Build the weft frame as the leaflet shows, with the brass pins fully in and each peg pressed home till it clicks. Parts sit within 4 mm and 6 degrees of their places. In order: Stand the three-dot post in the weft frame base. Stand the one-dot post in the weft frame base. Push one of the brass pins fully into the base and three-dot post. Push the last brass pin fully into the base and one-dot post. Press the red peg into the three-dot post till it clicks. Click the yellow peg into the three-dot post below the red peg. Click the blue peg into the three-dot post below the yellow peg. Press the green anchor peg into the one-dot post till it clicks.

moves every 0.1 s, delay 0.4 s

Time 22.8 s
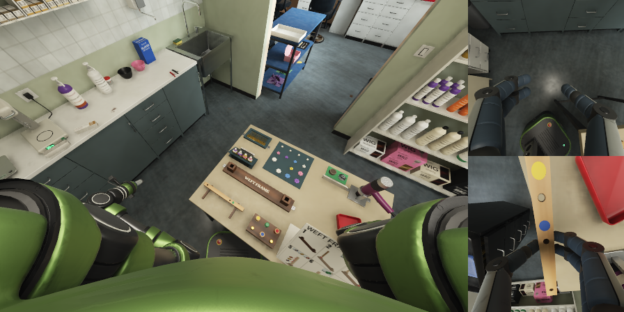C559 R701710264509599494429510570015t500484643i512517646m488517646e602643257 L372688314463587534568500574048t500533645i512468647m488468647e455655242

R484447544478494494500
R478452548478492495500
R473456550479490495500 L499500499
R469459550480489495500
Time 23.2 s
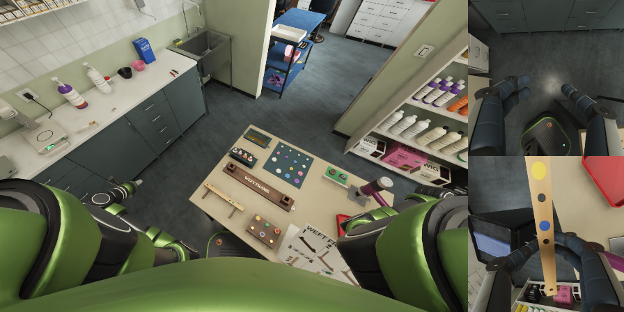C559 R705688268518594470437534570015t500484643i512517646m488517646e604640264 L372688314463587534568500574048t500533645i512468647m488468647e455655242

R465464550480489496500
R461467550480489496500
R458471550480488496500
R455474549480488496500t500527486i500474487m500474487
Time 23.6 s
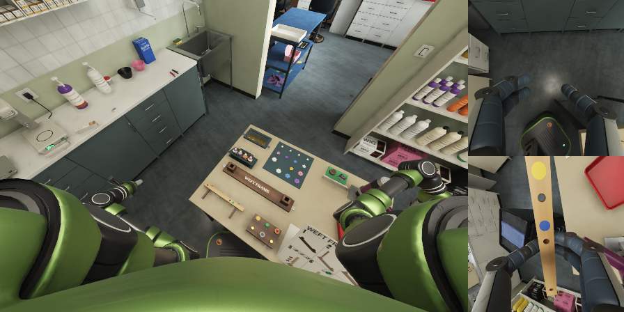C559 R700671283527582450435554553015t500484643i512517646m488517646e601639273 L372688314463587534568500574048t500533645i512468647m488468647e455655241

R452478547480487496500
R449480546481487496500
R447484545481486496500
R445486544482486496500
